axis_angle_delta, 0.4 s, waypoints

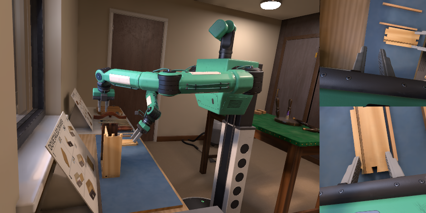R 516 -185 45, 58 0 -82, 1 -100 0, 50. L 719 -131 246, -1 -33 -94, -100 1 1, 24. Base. Camera 800 1035 506, -33 -92 -19, -94 32 9

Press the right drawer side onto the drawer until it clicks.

right position: 0.0 1.2 -1.2; rotation: -0.64 -0.75 0.14 0.2
left position: 0.0 0.1 0.0; rotation: -0.80 -0.02 -0.60 0.2
base: 0.0 0.0 0.0
